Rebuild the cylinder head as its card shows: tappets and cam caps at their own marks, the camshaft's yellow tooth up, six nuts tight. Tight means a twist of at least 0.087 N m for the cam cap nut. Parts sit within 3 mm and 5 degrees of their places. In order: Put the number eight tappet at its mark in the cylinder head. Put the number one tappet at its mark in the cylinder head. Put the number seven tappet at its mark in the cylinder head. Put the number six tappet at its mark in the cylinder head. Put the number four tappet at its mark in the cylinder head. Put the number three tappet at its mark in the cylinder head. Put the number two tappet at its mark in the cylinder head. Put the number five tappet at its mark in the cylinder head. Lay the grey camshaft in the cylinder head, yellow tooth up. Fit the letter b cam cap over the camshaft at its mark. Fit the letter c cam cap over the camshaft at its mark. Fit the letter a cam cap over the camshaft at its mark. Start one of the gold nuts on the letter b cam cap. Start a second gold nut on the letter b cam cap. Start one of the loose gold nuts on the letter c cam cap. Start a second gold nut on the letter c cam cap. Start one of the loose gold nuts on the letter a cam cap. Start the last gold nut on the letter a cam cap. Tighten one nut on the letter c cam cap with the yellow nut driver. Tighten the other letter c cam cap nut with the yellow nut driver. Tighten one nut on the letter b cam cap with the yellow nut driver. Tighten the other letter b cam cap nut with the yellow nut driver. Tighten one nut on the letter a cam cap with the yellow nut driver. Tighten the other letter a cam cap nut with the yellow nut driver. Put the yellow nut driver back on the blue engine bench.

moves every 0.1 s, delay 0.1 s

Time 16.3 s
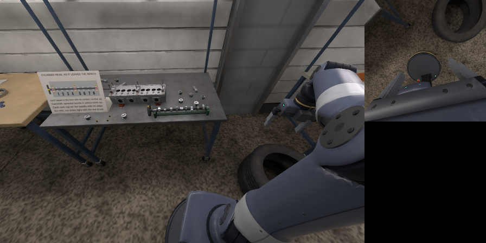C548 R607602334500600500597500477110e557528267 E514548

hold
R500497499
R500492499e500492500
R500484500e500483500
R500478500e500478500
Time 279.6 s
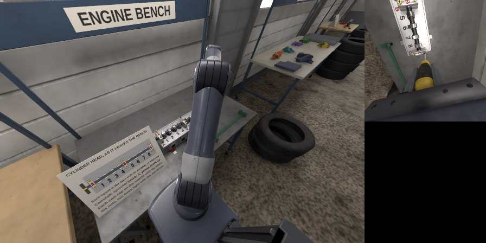C548 R537613426496599516428486568029e523545334 E460548

hold
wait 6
R499499501
R499499502
hold
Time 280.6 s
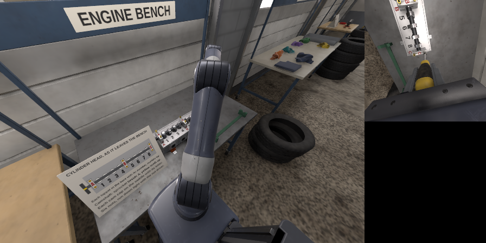C548 R536613427496599516428486568029e523545334 E460548

R500499500500501500500
R500500500500507501500
R500500500500510502500
R500499500501494499500
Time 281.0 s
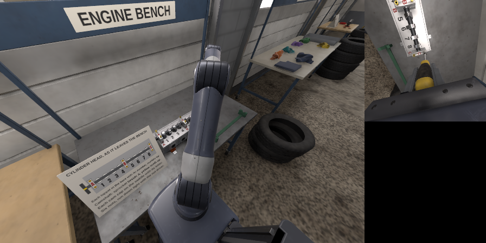C548 R536614427496599515434486574029e523546335 E460548

R500499500502480497500
R500499499501498500500
R500500499501523504500
R499499499500522503500
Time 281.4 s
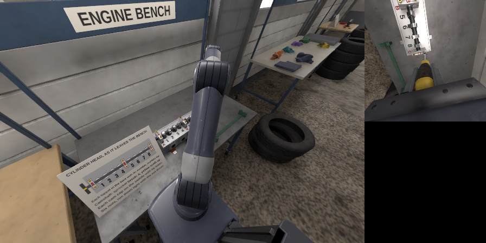C548 R536614427496599516435485575029e523546335 E460548

R499499500
hold
hold
R500499503498523503500
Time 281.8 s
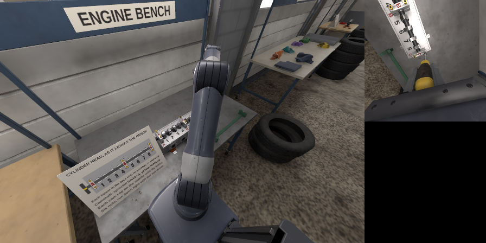C548 R536614427497599516441485579029e522546335 E460548

R499499506495545505500
R498500509493553504500
R497501510492555503500
R498502510493556502500
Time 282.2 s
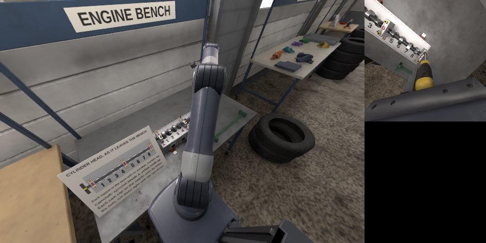C548 R535614431499600506510494599029e522553343 E460548

R498503508495555501500
R499503504497555500500
R499502501500555500500
R500500499501554500500
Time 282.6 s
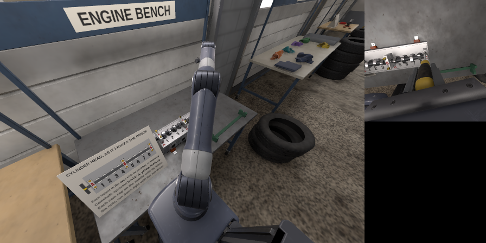C548 R535615433501600500573500568029e522559349 E460548

R500499499501555500500
R500499500501554500500
R500500500501554500500
R500500500501554500500
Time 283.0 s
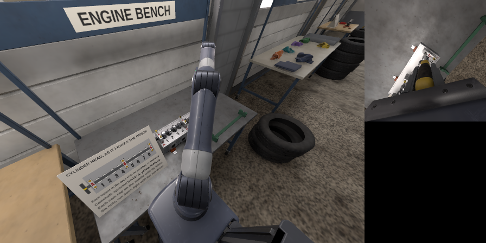C548 R535615433501600500599499483029e522559349 E460548

R500499500501555500500
R500499499501555500500
R500499499501555501500
R500499499501554501500
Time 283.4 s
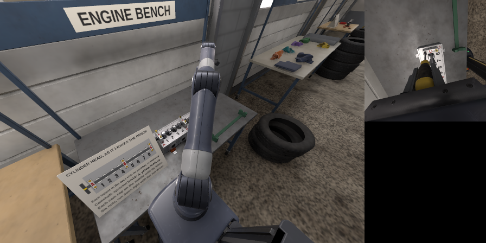C548 R535615433500600500564499423029e522560349 E460548

R500499500500555500500
R500499500500554500500
R500499499501555500500
R500499499501554500500
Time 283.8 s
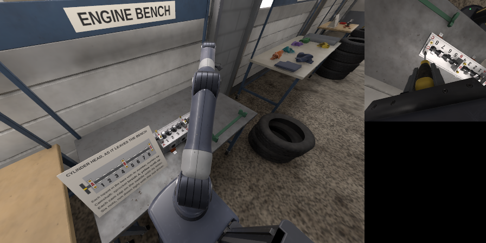C548 R535615433500600500478500403029e523560349 E460548

R500499499501555500500
R500499499501555501500
R500499499501554501500
R500499500501554500500
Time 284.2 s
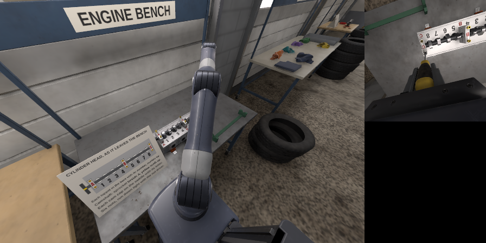C548 R535615433499600500413500450029e523559349 E460548

R500500500500551500500
R500499500501533500500
R500499499501513500500
hold
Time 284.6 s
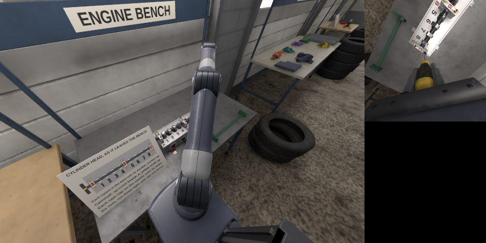C548 R535616433500600500400500497029e523559349 E460548

hold
R500499500500500500515
hold
hold
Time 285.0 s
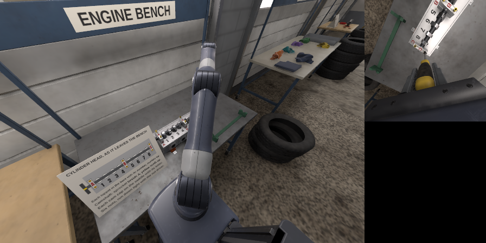C548 R535616433500600500400500497044e523560349 E460548

hold
R500499498500496500500
R500500498500477500500
R500500499500456500500
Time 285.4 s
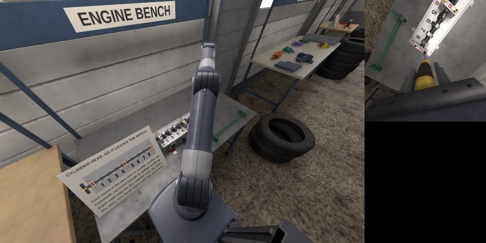C548 R535616433500600500400500491044e523559349 E460548

R500500499500446500500
R499500499500444500500
R499500499500444500500
R500499499501443500500
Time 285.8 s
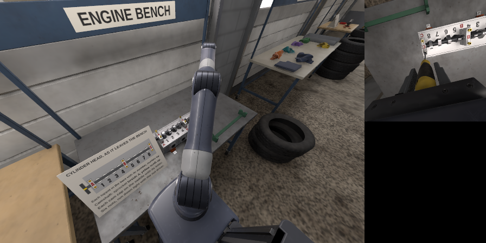C548 R535616433500600500445500416044e523560350 E460548

R500499499501444500500
R500499498500445499500
R500500499500444499500
R500499499500443500500
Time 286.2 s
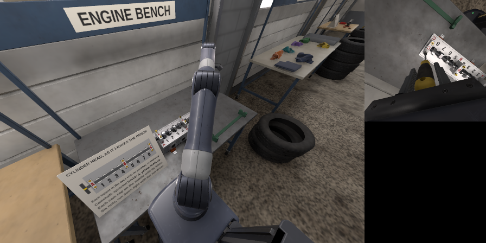C548 R535616433500600500525500403044e522559349 E460548

R500499499500443500500
R500499499500443500500
R500499499500443500500
R500499499500444500500
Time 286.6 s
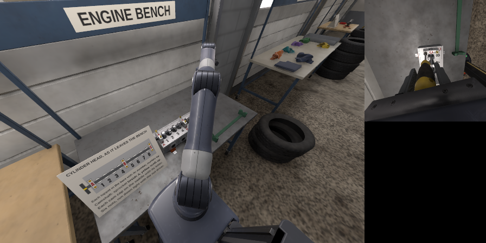C548 R535616433500600500589500455044e523559349 E460548

R500499499500444500500
R500499499500444500500
R500500498500444500500
R500500498500443499500
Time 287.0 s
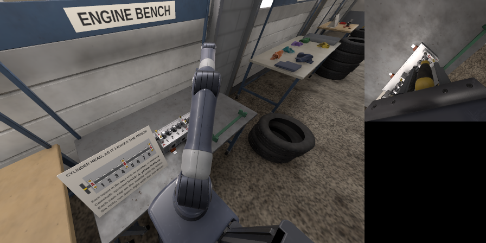C548 R535616433500600500593500536044e523560349 E460548

R500499499500443499500
R499498499500444500500
R499499499500443500500
R500499499500445500500
